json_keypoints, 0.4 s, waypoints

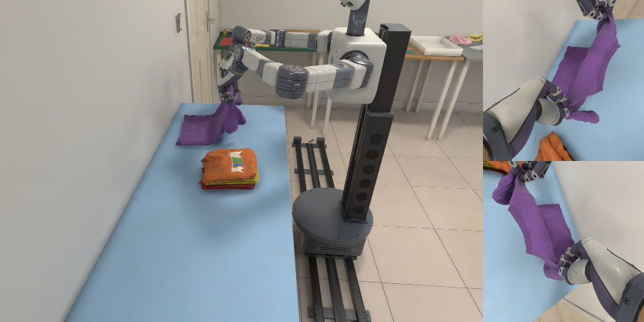R 589 -111 201, -11 -17 -98, 76 62 -19, 0, tips 16 46 122, 21 58 125, 4 55 124, -12 52 121, -27 53 109. L 562 133 201, -14 14 -98, -88 43 19, 0, tips 16 -40 123, 21 -55 125, 4 -55 125, -12 -51 122, -28 -53 109. Base. Camera 428 1546 816, 5 -83 -55, -100 -7 1
{"right": {"points": [601.6, -91.3, 319.0, 581.0, -117.6, 203.3, 596.2, -105.2, 199.5], "thumb": [15.7, 45.7, 121.8], "index": [20.9, 57.6, 125.3], "middle": [3.7, 54.8, 123.7], "ring": [-12.5, 52.0, 121.4], "little": [-27.5, 53.5, 109.3]}, "left": {"points": [578.9, 115.3, 318.3, 552.7, 136.9, 202.7, 570.4, 128.3, 198.9], "thumb": [16.0, -40.4, 123.1], "index": [20.9, -55.1, 124.8], "middle": [3.8, -55.2, 124.6], "ring": [-12.2, -50.8, 121.6], "little": [-28.0, -52.9, 109.0]}, "base": [0.0, 0.0, 0.000]}

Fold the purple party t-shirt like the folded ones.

{"right": {"points": [592.0, -87.7, 305.0, 567.2, -118.8, 191.3, 582.2, -106.4, 186.4], "thumb": [16.8, 53.9, 118.6], "index": [20.2, 48.1, 121.9], "middle": [3.9, 53.1, 122.9], "ring": [-12.5, 51.9, 121.4], "little": [-27.4, 53.4, 109.3]}, "left": {"points": [568.7, 110.0, 304.0, 537.7, 134.2, 190.2, 555.1, 125.6, 185.4], "thumb": [16.2, -43.3, 121.7], "index": [20.7, -52.3, 123.9], "middle": [4.1, -54.9, 124.6], "ring": [-12.2, -50.7, 121.6], "little": [-28.0, -52.8, 109.0]}}
